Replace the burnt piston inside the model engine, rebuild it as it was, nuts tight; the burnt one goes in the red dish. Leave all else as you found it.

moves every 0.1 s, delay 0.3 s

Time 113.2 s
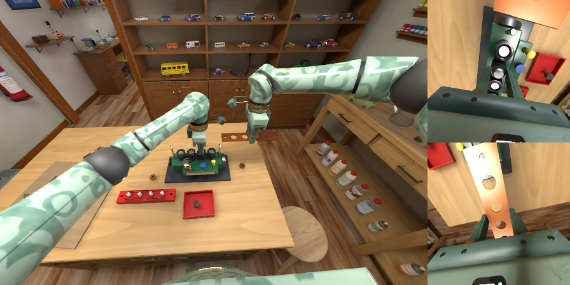C546 R532601353500600500496500600045e585529307 L483619351499600500503500400032e433574299

L500487505
L500492509
L500498511
L500502511
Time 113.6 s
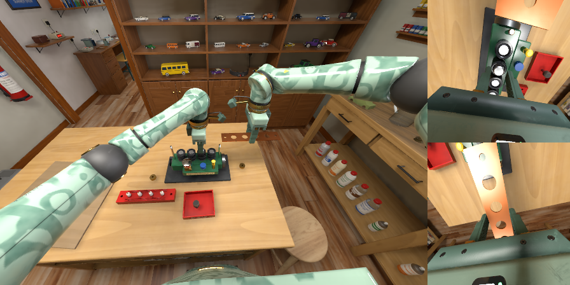C546 R532601353500600500496500600045e585529307 L483616351499600500503501400032e433572299

L499505506
L499508501
L500511499
L500511500
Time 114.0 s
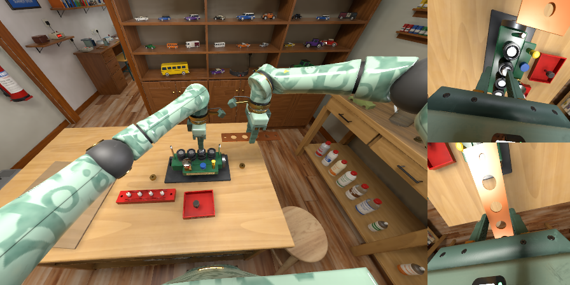C546 R532601353500600500496500600045e584529307 L483615356499600500503500400032e437570300

L500511500
L500510500
L500506499
hold
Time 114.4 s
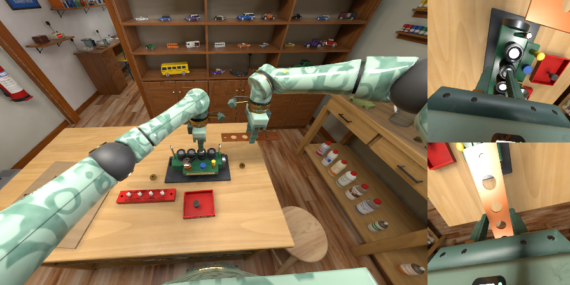C546 R532601353500600500496500600045e585529307 L483620356499600500503500400032e438571300

hold
L500494500
R499499499 L499485499
R492499498 L492478493
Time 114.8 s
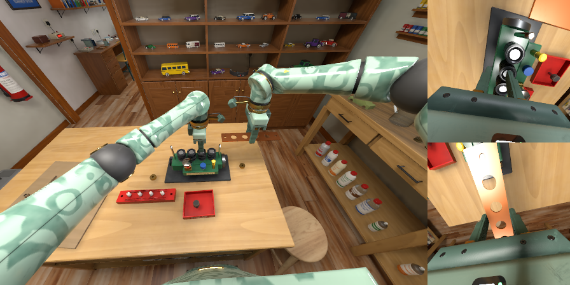C546 R532601353500600500496500600045e585529307 L483621356499600500503500400032e438572300

R483500495 L483477486500500500508
R470501492 L469484478
R460501490 L459494471500500500510
R453502488 L455503467e446513482
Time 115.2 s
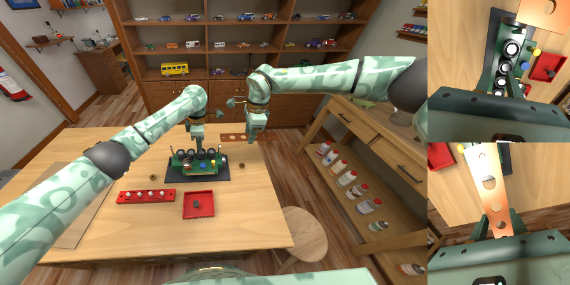C546 R529601353500600500496500600045e583529307 L481614354499600501503501400033e434571300

R451503487 L455507467499500500510e450513477
R451503487 L456510467
R451503487 L456512467498500500508
R452504487 L456513467
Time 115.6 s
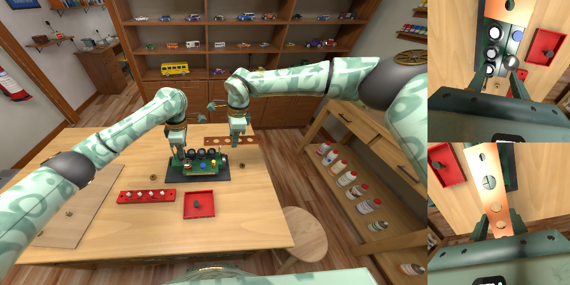C546 R512603348500600500496500600045e573530310 L464613342500600502504502400060e414574295

R454504488 L456514468
R461504490 L457516468e464509461
R469505492 L459516470e469509460
R479505494 L465515475
